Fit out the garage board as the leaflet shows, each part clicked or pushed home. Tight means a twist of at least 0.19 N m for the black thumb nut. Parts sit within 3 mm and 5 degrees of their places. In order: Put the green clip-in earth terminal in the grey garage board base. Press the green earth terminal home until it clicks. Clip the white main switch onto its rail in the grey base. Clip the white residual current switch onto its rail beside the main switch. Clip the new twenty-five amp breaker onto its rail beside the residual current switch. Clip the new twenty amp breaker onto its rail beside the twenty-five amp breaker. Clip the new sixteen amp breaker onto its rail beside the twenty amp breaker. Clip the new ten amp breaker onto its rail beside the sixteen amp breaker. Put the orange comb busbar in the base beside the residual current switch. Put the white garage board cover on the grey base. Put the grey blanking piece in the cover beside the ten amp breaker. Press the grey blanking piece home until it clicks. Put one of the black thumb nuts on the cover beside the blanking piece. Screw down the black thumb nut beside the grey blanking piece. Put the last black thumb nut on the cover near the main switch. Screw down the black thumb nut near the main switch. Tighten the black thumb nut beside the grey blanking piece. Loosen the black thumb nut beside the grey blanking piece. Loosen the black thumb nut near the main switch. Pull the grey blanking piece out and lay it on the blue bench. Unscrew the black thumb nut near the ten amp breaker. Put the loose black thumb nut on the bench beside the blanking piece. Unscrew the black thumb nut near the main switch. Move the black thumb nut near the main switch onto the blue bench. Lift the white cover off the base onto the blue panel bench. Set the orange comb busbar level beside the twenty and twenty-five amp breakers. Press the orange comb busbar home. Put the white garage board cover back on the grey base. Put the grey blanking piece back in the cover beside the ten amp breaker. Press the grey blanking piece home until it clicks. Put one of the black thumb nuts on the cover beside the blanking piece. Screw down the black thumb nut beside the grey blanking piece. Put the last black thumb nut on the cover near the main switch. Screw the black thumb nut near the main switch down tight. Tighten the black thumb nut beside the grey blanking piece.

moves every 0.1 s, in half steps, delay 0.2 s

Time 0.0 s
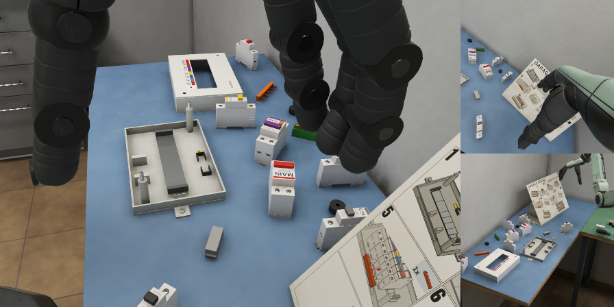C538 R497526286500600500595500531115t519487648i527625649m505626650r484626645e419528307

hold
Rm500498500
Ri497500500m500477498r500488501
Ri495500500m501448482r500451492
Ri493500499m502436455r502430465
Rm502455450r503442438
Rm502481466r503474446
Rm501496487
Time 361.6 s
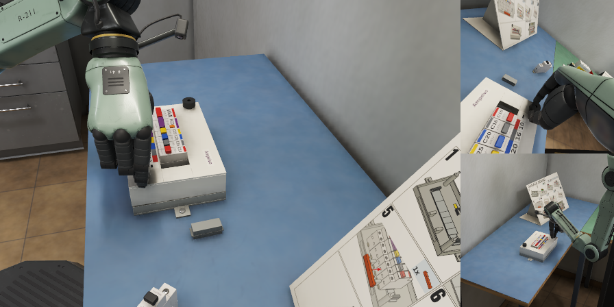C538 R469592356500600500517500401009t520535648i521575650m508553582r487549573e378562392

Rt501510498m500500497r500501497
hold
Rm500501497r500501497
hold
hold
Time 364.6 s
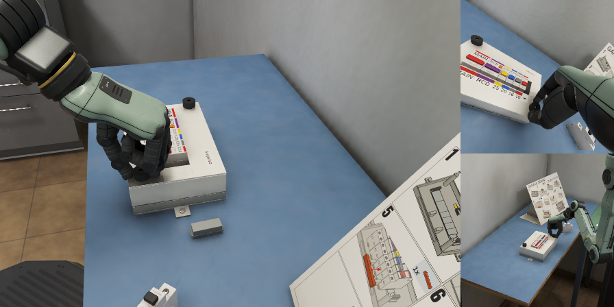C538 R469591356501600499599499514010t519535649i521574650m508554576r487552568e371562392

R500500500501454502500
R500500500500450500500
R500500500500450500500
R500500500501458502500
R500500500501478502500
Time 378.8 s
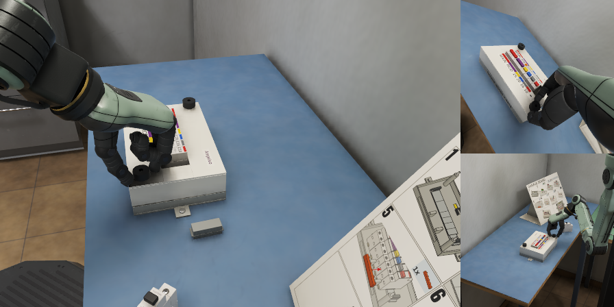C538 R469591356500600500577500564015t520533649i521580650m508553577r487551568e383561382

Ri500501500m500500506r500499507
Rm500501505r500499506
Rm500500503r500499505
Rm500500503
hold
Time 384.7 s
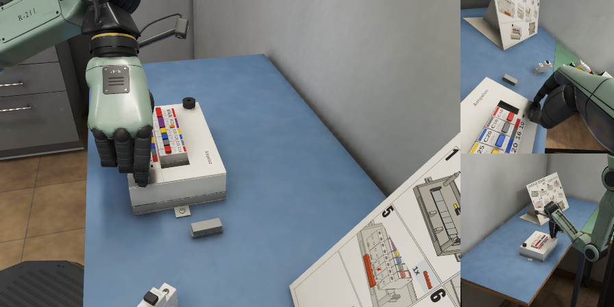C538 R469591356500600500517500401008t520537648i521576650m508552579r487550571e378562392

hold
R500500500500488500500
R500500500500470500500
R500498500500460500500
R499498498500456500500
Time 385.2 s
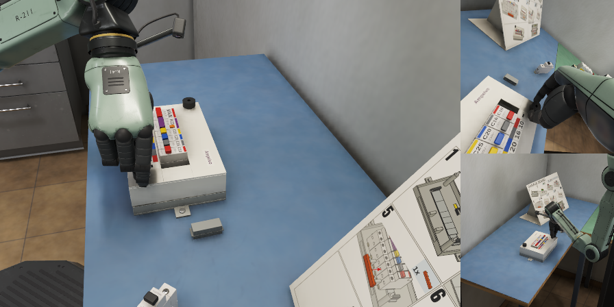C538 R469591356500600500527500404009t520537648i521576650m508553576r487551568e375562392

R500500500500456500500
R500500500499458498500
R499498498500462497500
R499500498502464499500
R500500500500466500500
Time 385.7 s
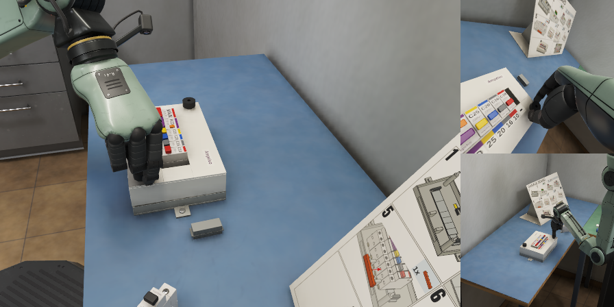C538 R469591356500600500563500422009t520536648i521576650m508553576r487551568e367562393

R500500500500466500500
R500500500500464500500
R500498500499466498500
R500498500499468498500
R500500500502470499500
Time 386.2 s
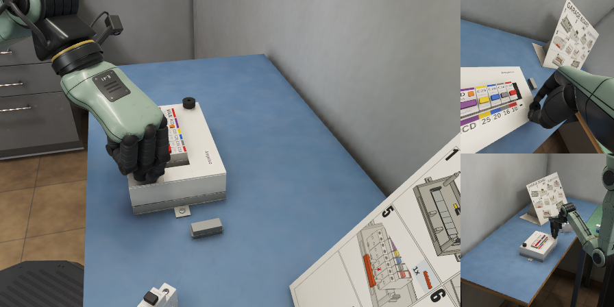C538 R469591356500600499585500447009t520536648i521576650m508553576r487551568e364562395

R499500498502470499500
R499500498500470500500
R500500500500470500500
R500500500500470500500
R500500500500470500500
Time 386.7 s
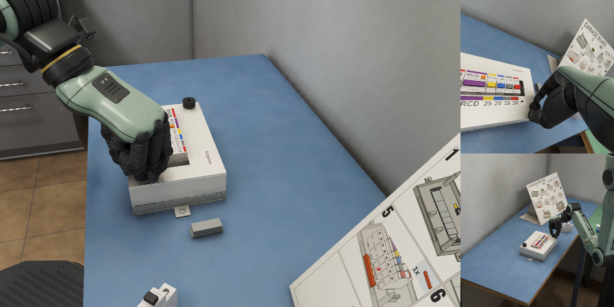C538 R469591356500600500597499474009t520537648i521576650m508553576r487551568e365562395

R500500500501466502500
R500500500501462502500
R500500500500462500500
R499498498500462500500
R499498498500460500500
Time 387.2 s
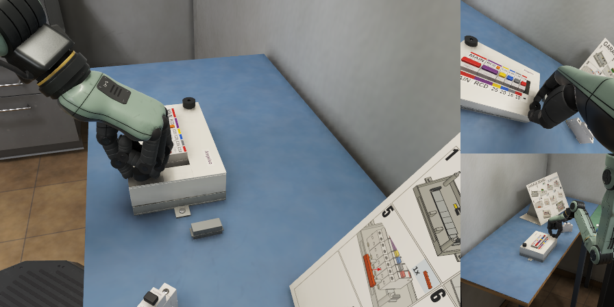C538 R469591356500600500600500507009t520537648i521576650m508553576r487551568e370562393

R502500499500458500500
R502500499500454500500
R500500500501450502500
R502500499501448502500
R502500499501458502500t499510498m500501500r500501500
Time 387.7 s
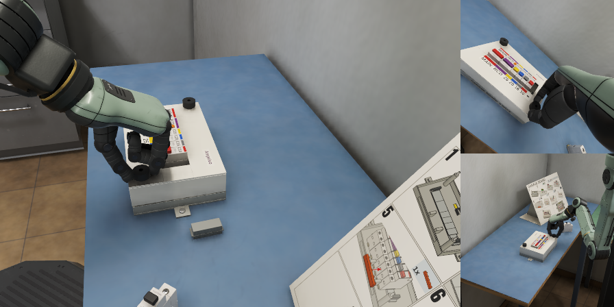C538 R468591356501600500588500548009t520537648i521576650m508553576r487551568e378562386

R500498500500480500500
hold
R500500500
hold
R500500500500500500500
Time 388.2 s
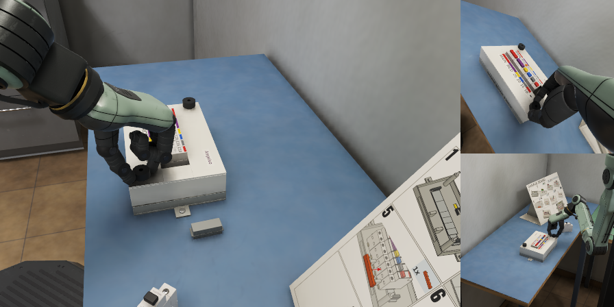C538 R468591356501600500577499564009t520537649i521576650m508554576r487552568e383561382

R500498500
hold
R500498500
R500496500
hold
R500500500
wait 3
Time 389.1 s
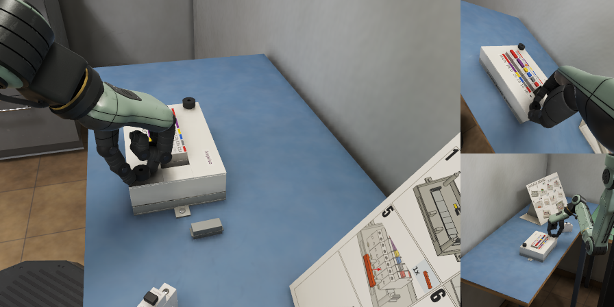C538 R468591356501600500577499564009t519537649i521576650m508554576r487552568e383561382

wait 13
Rt500506499i500495499
Rt500501500i500499500
Rt500499500i500501500
hold
Rt500499500i500501500
Rt500499500
Rt500496500i500504500
hold
Rt500496500m500499504r500499503
Ri499500500m500500507r500499506
Ri499500500m500500507r500499506
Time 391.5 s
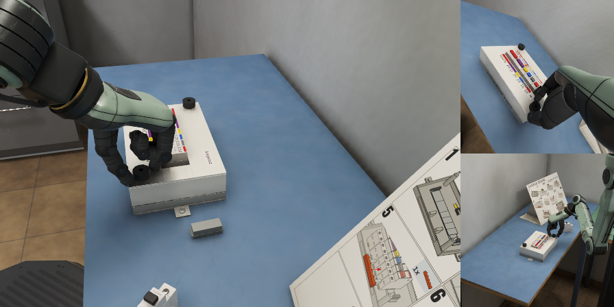C538 R468591356501600500577499564017t519531649i521582650m508554576r487552568e383561382

Rm499500507r500499506
Rm499500503r500498505
Rm500500503r500498505
Rm500500502
Rm500500502
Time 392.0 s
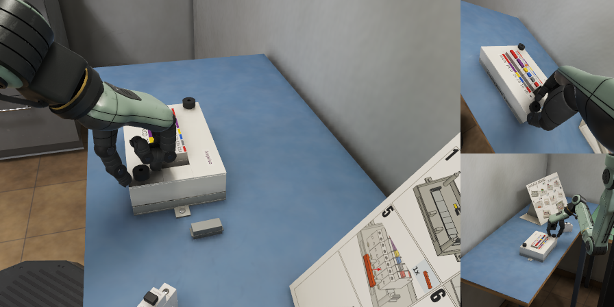C538 R468591356501600500577499564019t519530649i520582650m508553586r487549577e383561382

Rt500498500i499502500m500500502
Rt500497500i499504500
Rm500500502
Rm500499501
hold
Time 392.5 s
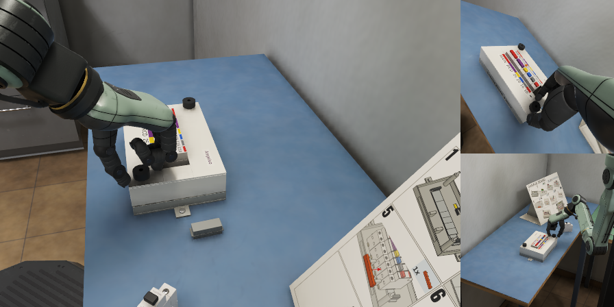C538 R468591356501600500577499564023t519527649i519586650m508553589r487548580e383561382

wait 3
R500500500500508500500
R500500500500526500500
R500500500500532500500
R497500497500518500500
R494502492
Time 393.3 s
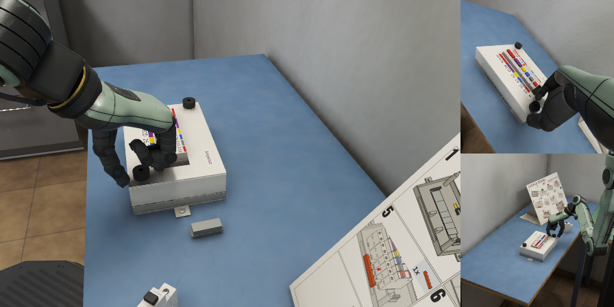C538 R468591356501600500584500554023t519527649i519586650m508552589r487548580e380561385

R489502491501500502500
R483500496
R478500505
R475500513i500498500
R475500513i501495499
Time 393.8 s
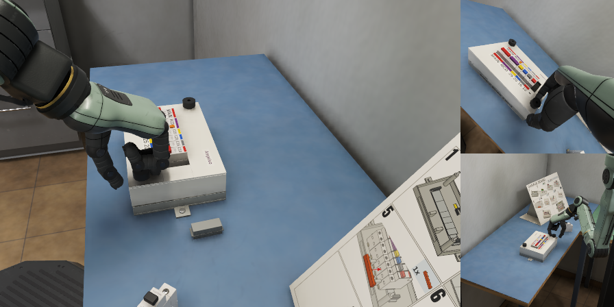C538 R466591355500600500587500549024t519527649i519589650m508552589r487548580e377562386

R477500506i501493499
R481500495i501492499
R484500487i500492499
R489500481i500493499
R497500474
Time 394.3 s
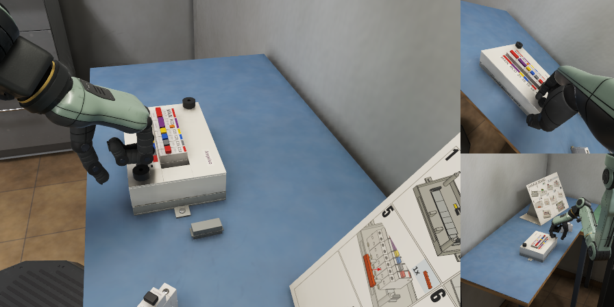C538 R460591357500600500587500550024t519527649i520588650m508552589r487548580e374562389

R504500468
R513498466i498500500
R521500469i497505501
R526502478i497509502
R527502488i497512502
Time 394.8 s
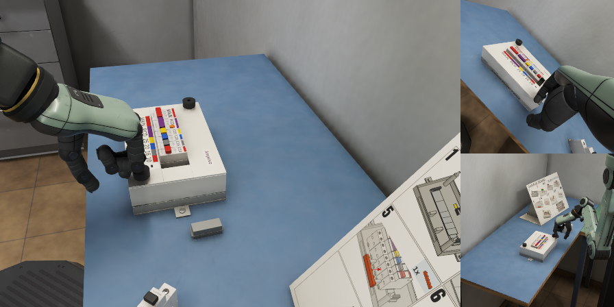C538 R459591350500600501586499550017t519527649i521575648m508552589r487548580e377562385

R523502496i496513502
R521502506i496514502
R516502513i497511501
R510500518
R504498520i500497499
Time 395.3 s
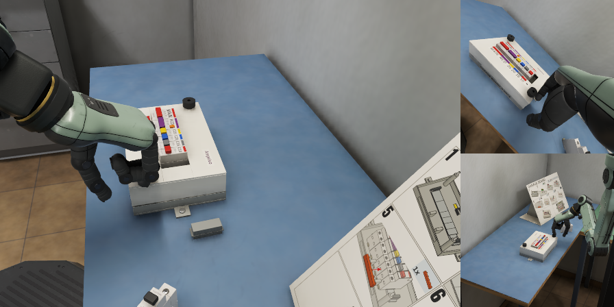C538 R465591349500600501587500550024t519527649i519589651m508552589r487548580e381561383

R496498524i501494499
R491500523
R485500523i501494500
R478500521500500500500
R476500515i501492499
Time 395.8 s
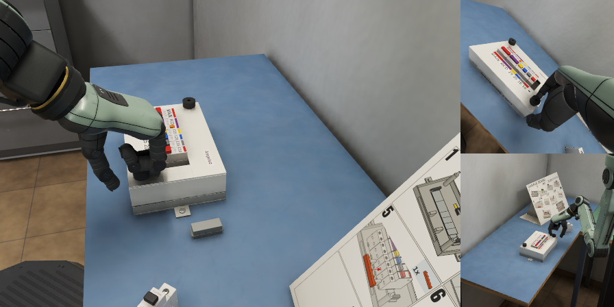C538 R465591354500600500587500549025t519527649i519591650m508552589r487548580e377562386

R475502505i501491499
R481500495i501491499
R484500487i501491499
R489500481
R495500473
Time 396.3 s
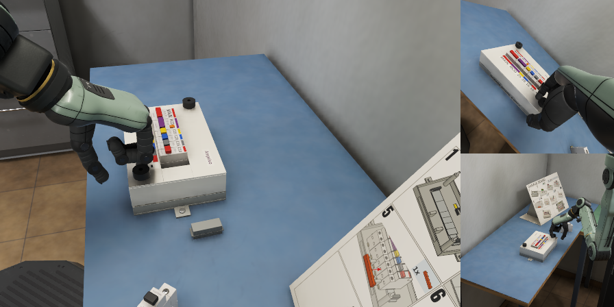C538 R460591357500600500587500550023t519527649i520586650m508552589r487548580e374562389

R504500468i498496499
R513500466i497501499
R520500470i497506500
R523502478i497510502
R524502488i496513502
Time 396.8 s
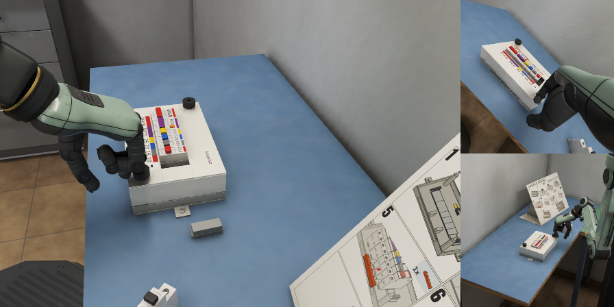C538 R460591350500600500587500550017t519527649i521574648m508552589r487548580e377562385

R522502498i496514502
R519502505i496513501
R515500511i497507501
R510498518i498502500
R504500520i500496500
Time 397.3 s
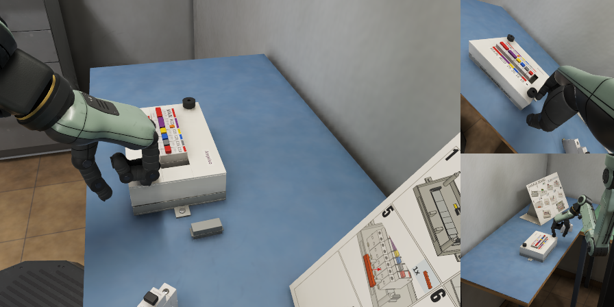C538 R465591349500600500587500549025t519527649i519589650m508552589r487548580e381561383

R498500523
R491500523i500495500
R484500521i501495499
R480500520i501494499
R476500512i501492499
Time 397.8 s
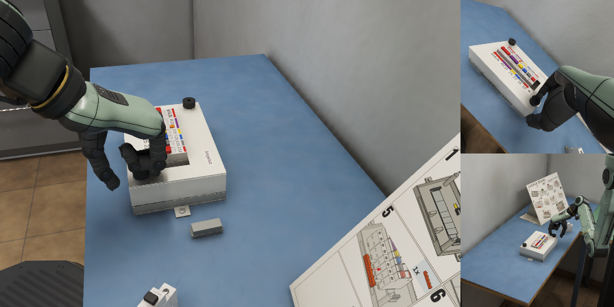C538 R465591354500600500587500549025t519527649i519591651m508552589r487548580e377562386

R477500504i500492499
R482500494i500493499
R486500486
R490500479
R498500476i499500500
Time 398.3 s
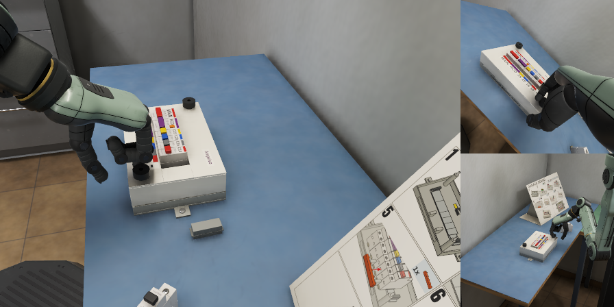C538 R460591357500600500587500550021t519527649i520583649m508552589r487548580e374562389

R505500472i498503501
R512500471i498506501
R519502473i498510502
R525502479i497513502
R525502487i497514502
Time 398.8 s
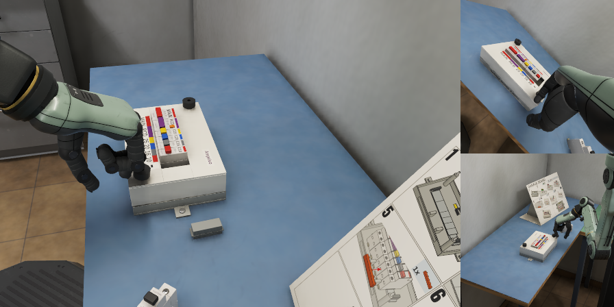C538 R460590350500600500587500550018t519527649i521576648m508552589r487548580e377562385

R523504499i497514501
R518502506i498508500
R513498510
R509498514i500497500
R503500519i501494500
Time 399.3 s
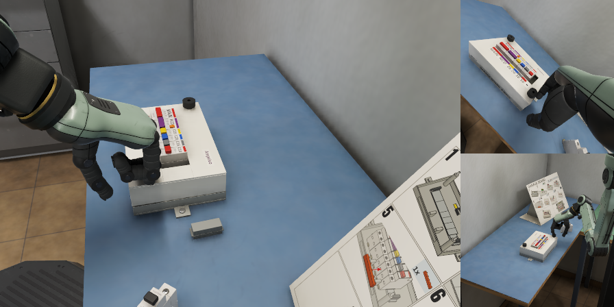C538 R465591349500600500587500550026t519527649i519592650m508552589r487548580e381561383

R496500524
R501498526i500495500
R514498522i501494499
R520500515
R514500507i500499500
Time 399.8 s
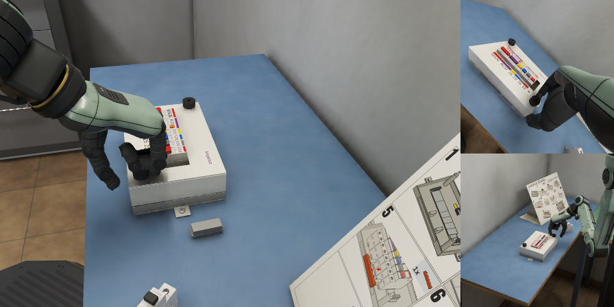C538 R467590355500600500587500549024t519527649i519588651m508552589r487548580e379561385

hold
hold
hold
R495502497
R489504493
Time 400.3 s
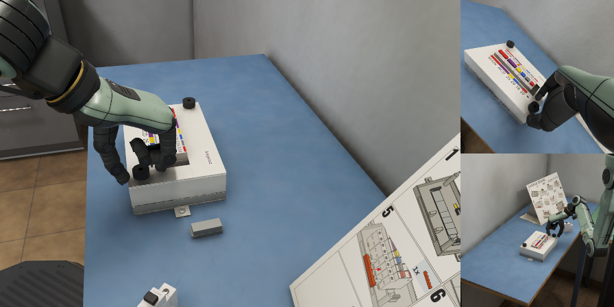C538 R469590356500600500587500549023t519527649i520586650m508552589r487548580e380561385

R485504492
R484502493
R480500501
R476500509i500498499
R476500509i500495499
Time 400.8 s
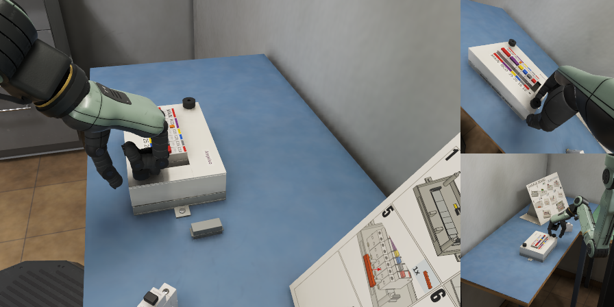C538 R466591354500600500587500549024t519527649i519589651m508552589r487548580e378562386

R477500506i501493499
R480500498i501492499
R484500490i500492499
R490500482
R496500477
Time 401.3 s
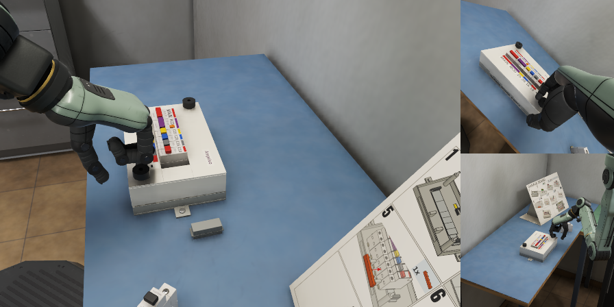C538 R460591357500600500587500550023t519527649i520586650m508552589r487548580e374562389

R504500473
R510502471i498504500
R517502473i497508501
R522502479i497511502
R524504488i497513502
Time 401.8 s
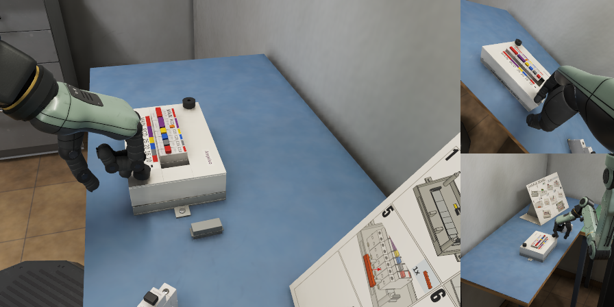C538 R459591351501600500587499550018t519527649i521575648m508552589r487548580e377562386

R523504496i497514502
R519504505i497512501
R515500508
R510498512i499502500
R506498516i500496500
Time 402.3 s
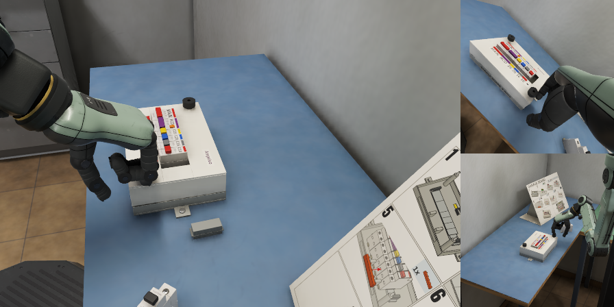C538 R465591348500600500587500549026t519527649i519591651m508552589r487548580e380561383

R500500521i501494500
R494500524i501494499
R487500524i501494499
R481502521i501492499
R479500512i501491499
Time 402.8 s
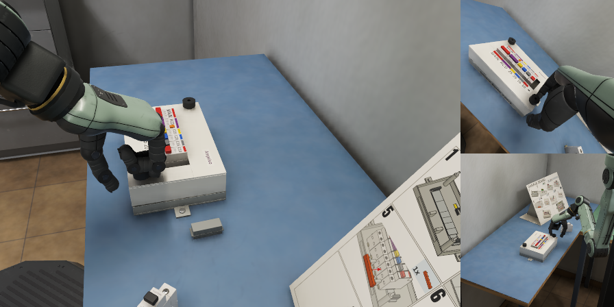C538 R465591354500600500587500549026t519527649i519591650m508552589r487548580e378562386

R478500505i501490499
R479500497
R484500490i500493499
R490500482
R496502477
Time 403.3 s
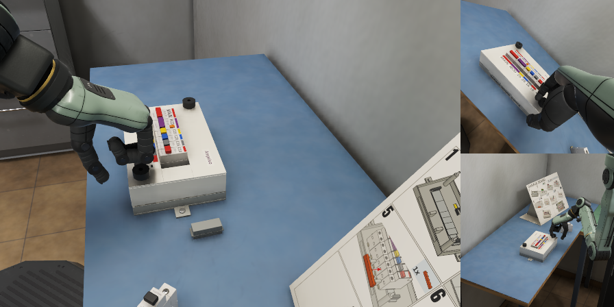C538 R460591356500600500587500550021t519527649i521582650m508552589r487548580e374562389

R502500475i498503500
R509500474i497506501
R517502473i497509502
R520504478i497512502
R522504486i497515502
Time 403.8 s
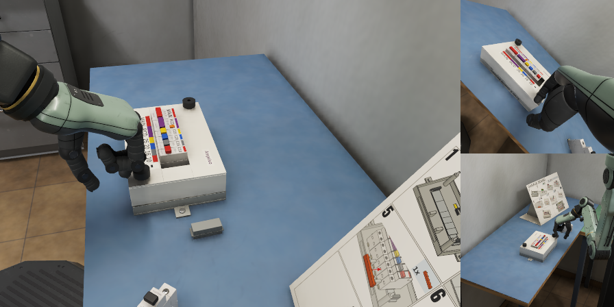C538 R459591351500600500587500550017t519527649i521575648m508552589r487548580e377562386

R522504495i496515502
R519504505i497515501
R516502510
R510500515
R504498517i500495500
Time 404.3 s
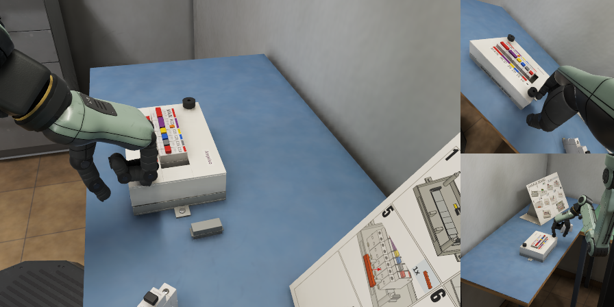C538 R465591348500600500587500549026t519527649i519592650m508552589r487548580e380561383

R498498520i501493500
R495500522i501493500
R488502523i501493500
R480500520i501492499
R478500514i501491499
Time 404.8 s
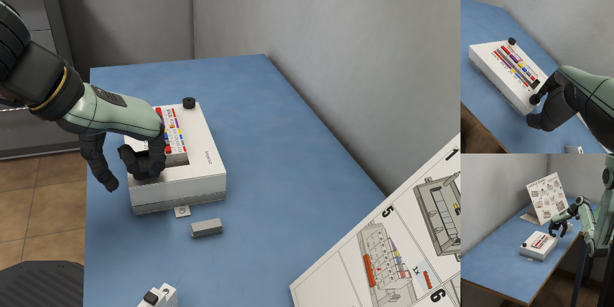C538 R465591354500600500587500549026t519527649i519591651m508552589r487548580e378562386

R478500505i501490499
R481500495i500491499
R485500489i500492499
R490500482
R495502478i499499499
